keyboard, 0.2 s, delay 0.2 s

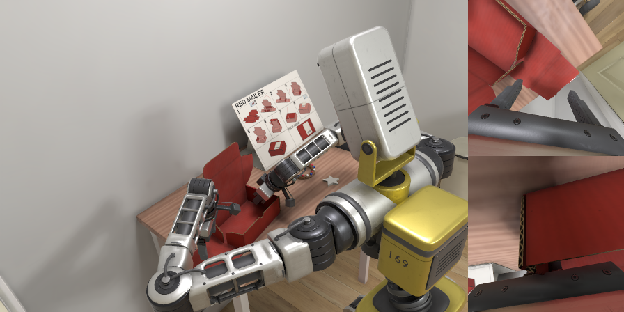R -17 817 1003, -48 80 37, -61 1 -79, 8. L -171 759 758, -8 99 11, -20 9 -98, 89. Base. Camera 843, -7 53 85, 99 12 0

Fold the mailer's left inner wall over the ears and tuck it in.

R> x8 L> a3 f26 s1 k1 e6 l1
